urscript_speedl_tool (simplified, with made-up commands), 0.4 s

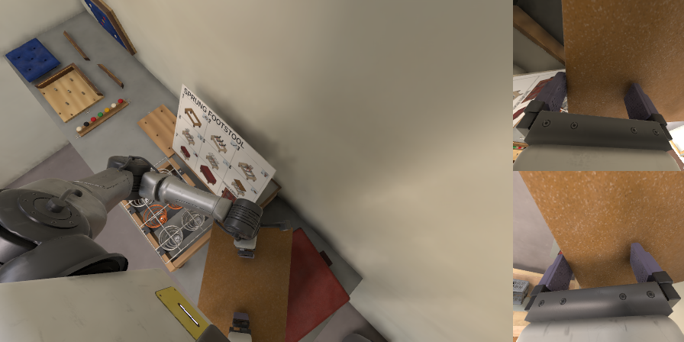R -49 721 -196, -6 98 17, 14 -17 98, 94. L -19 720 59, 7 99 -16, -14 -15 -98, 94. Base. Camera 1005, 0 94 35, 100 0 0

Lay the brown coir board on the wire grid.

right: speedl(in_tool([0.018, 0.046, -0.026, 0.04, 0.08, -0.47]), a=5)
right: rq_move(1)
left: speedl(in_tool([-0.132, -0.020, -0.050, 0.03, 0.07, -0.48]), a=5)
left: rq_move(0)
set_base([0.000, 0.000, 0.000])
